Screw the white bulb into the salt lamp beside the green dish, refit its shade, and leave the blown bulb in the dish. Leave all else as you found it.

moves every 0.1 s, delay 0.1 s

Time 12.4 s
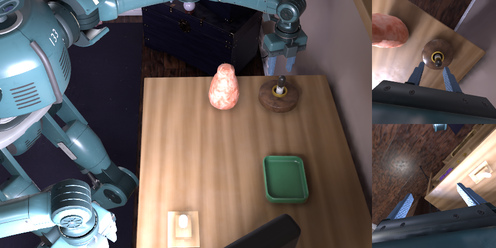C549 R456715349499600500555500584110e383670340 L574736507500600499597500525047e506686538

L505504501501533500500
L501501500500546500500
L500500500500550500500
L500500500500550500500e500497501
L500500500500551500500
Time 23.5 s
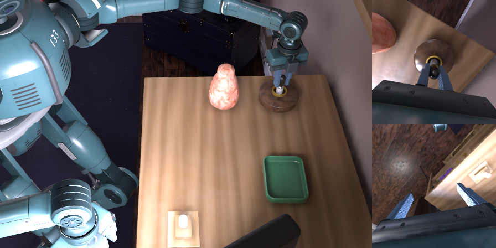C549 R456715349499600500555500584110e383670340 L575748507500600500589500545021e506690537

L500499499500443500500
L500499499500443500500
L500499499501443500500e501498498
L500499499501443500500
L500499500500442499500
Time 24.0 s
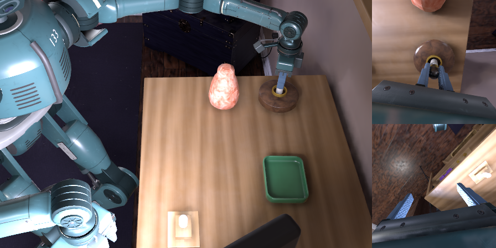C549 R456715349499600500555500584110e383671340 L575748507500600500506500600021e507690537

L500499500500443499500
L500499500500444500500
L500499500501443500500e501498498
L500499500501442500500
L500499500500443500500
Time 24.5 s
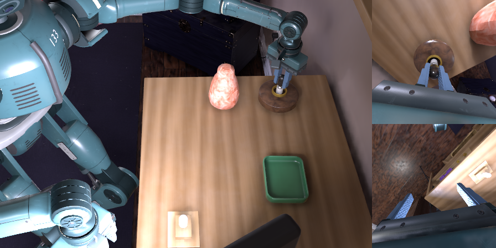C549 R456715349499600500555500584110e383670340 L575748507500600500416500555021e507690537

L500499500500444500500
L500499500501442500500e500498499
L500499500501442500500
L500499500500446500500
L500499500500466500500
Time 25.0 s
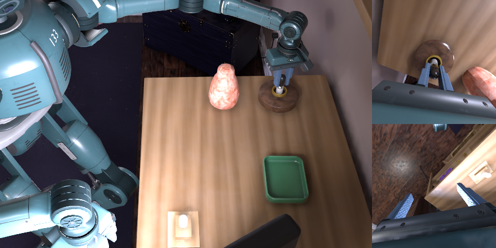C549 R456715349499600500555500584110e383670340 L575748507500600500410500456021e507690537

L500499500500487500500
hold
hold
L500499500500500500510
hold
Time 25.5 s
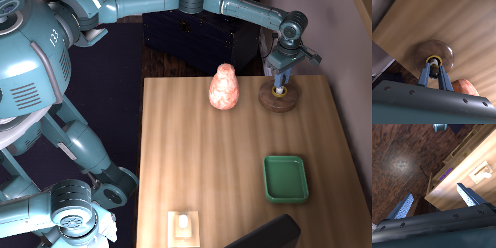C549 R456715349499600500555500584110e383670340 L575748507500600500421500438021e507691537

hold
hold
L500501500501504500500
L500501500501523500500
L500500500500544500500
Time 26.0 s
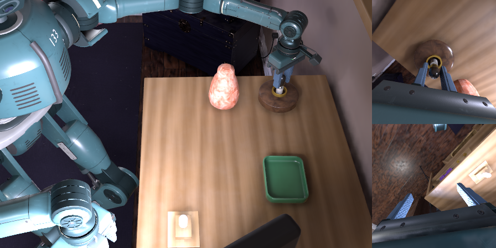C549 R456715349499600500555500584110e383670340 L575747507500600500420500440031e507690537

L500500500500555501500e499498500
L500500500500557501500
L500500499500557500500
L500500500500557500500
L500500501500558501500
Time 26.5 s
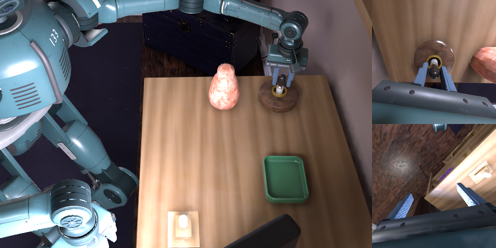C549 R456715349499600500555500584110e383670340 L575747507500600500408500538031e507690537

L500500500500558501500e499498500
L500500500500558500500
L500500500500557500500
L500500500500557501500
L500500500500557501500e502497498
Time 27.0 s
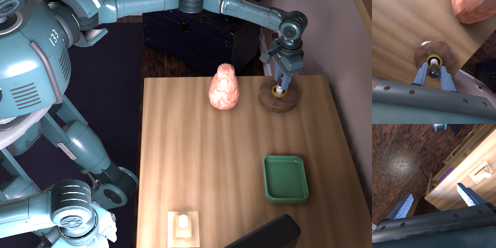C549 R456715349499600500555500584110e383670340 L575747507500600500488500599031e507690537

L500500500500557500500
L500500500500557500500
L500500500500557500500
L500500500500557500500
L500500500500558500500e501496500
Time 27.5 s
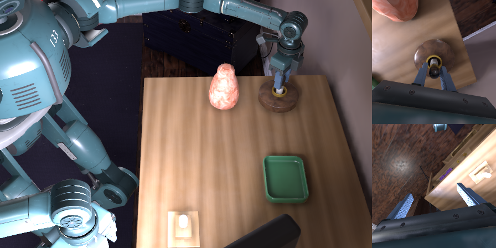C549 R456715349499600500555500584110e383671340 L575747507500600500579500561031e506690537

L500500500500557501500
L500499500500557501500
L500500500500557500500
L500500500500557500500
L500501500500556500500
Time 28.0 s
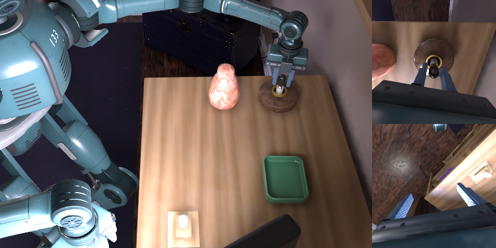C549 R456715349499600500555500584110e383671340 L575747507500600500592500462031e507690537

L500500500500558500500
L500500500500557500500e501497500
L500500500500551500500
L500500500500545500500
L500500500500532500500
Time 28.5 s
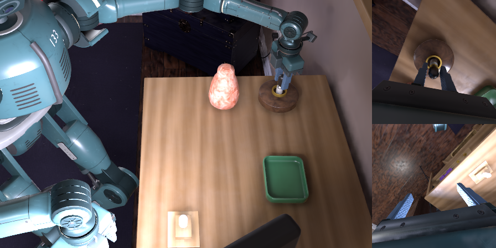C549 R456715349499600500555500584110e383671340 L575747507500600500526500404031e507689537

L500500500500519500500
L500500500500509500500
hold
hold
L500500500500500500483
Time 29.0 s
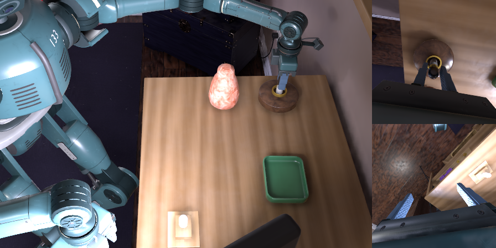C549 R456715349499600500555500584110e383671340 L575747507500600500493500400031e507690537

hold
hold
hold
L500500500500496500500
L500500500500477500492
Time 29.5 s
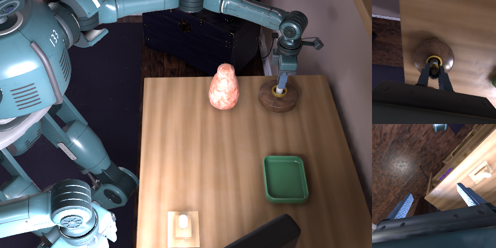C549 R456715349499600500555500584110e383671340 L575747507500600500493500400021e507690537

L500500499500456500500
L500500499500445500500e500498499
L500500499500443500500
L500500499500443500500
L500500499500444499500
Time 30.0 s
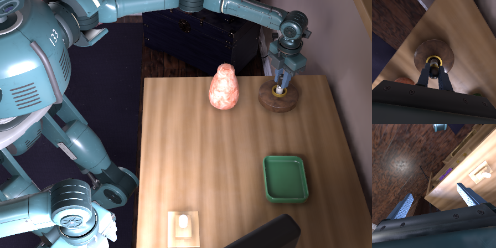C549 R456715349499600500555500584110e383670340 L575747507500600500563500422021e507689537

L500500499500443499500
L500500499500442500500e499499500
L500500499500442500500
L500500499500442499500
L500500499500444499500
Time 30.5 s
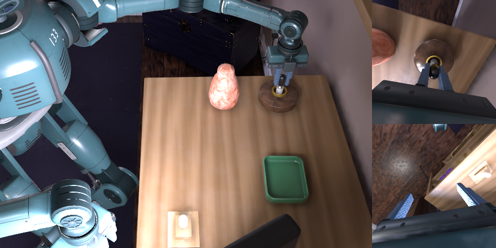C549 R456715349499600500555500584110e383670340 L575747507500600500599500516021e507690537

L501500499500444500500e500498499
L501500499500442500500
L501500499500443499500
L501500499500442499500
L501500499500443500500
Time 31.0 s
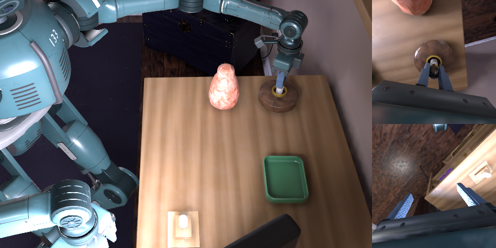C549 R456715349499600500555500584110e383671340 L575747507500600500536500593021e507690537

L501500500501443500500e499499499
L501500500501444499500
L501499500500443499500
L501499500500443500500e499499500
L501499500501442500500
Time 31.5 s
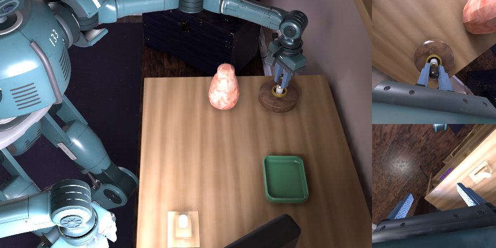C549 R456715349499600500555500584110e383670340 L575747507500600499430500572021e507690537

L501499500501442499500
L500500500500443499500
L500499500500443500500e500499500
L500499500501443500500
L500499500501447500500
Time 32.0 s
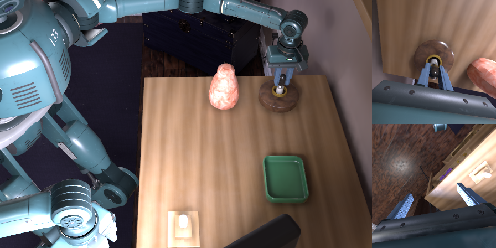C549 R456715349499600500555500584110e383670340 L575747507500600500401500485021e507690537

L500496500500465500500
L500493500
L500494500
hold
L500499500
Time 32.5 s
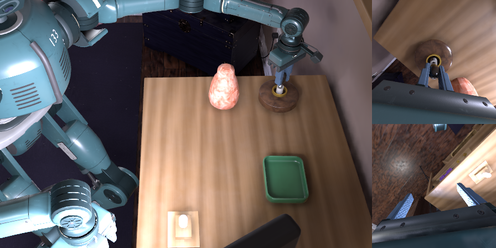C549 R456715349499600500555500584110e383670340 L575745507500600500421500438021e507690537

hold
hold
hold
L500493497
L499486491499500499500
L498488475496502497500e501494499
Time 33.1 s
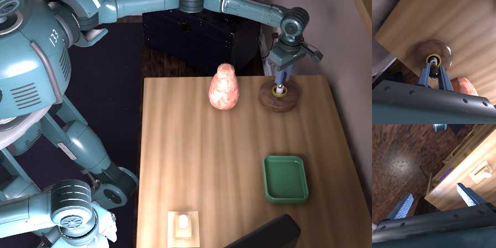C549 R456715349499600500555500584110e383670340 L575743506500600500421500439021e507689537

L498495460493504496500e501496496
L498499450490504495500e502503493
L497500447490504494500e502507492
L496501446490505494500e503504490
L497501446490505494500
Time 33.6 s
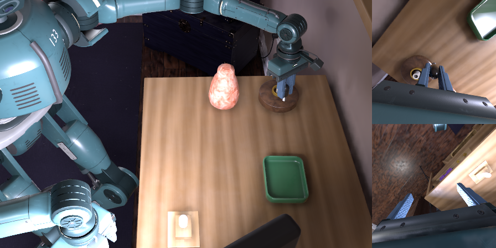C549 R456715349499600500555500584110e383671340 L574740483509599485417499444021e508689533

L497500447489505495500
L497501447489505495500
L497502447490505494500
L497503446490505494500
L496506448490504494500
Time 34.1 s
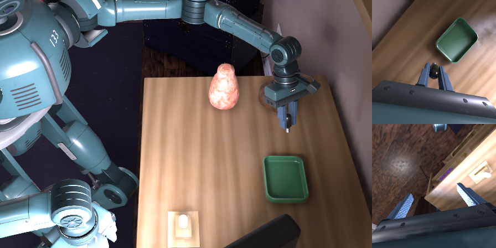C549 R456715349499600500555500584110e383671340 L572741454516593467412498452021e510693524

L496509448490504494500
L497511452490505494500e500510479
L498511457491504495500
L498510468493503496500
L498507479496502497500
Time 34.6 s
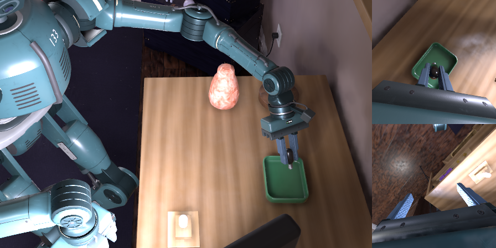C549 R456715349499600500555500584110e383670340 L571745431521585451409499459021e510698514

L499503490
hold
L500500500499500500500
hold
L500500501500500500500
